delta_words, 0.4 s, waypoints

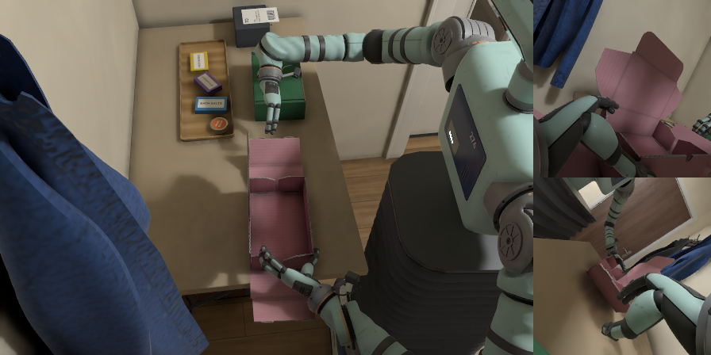R 3 946 865, -14 89 -44, 7 -44 -90, 42, tips 13 10 105, 18 64 105, 3 66 105. L 45 959 508, -11 23 97, 98 20 6, 81, tips 16 20 98, 18 -99 99, 4 -99 100. Base. Camera 1881, -1 80 59, 100 1 0

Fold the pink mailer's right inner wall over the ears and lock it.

R right 1 down 12 near 45 tipaway 0 close 2t500503500i500501500m500499500 L down 5 near 1 tipright 2t502499501i500500500m490508503 B501501500
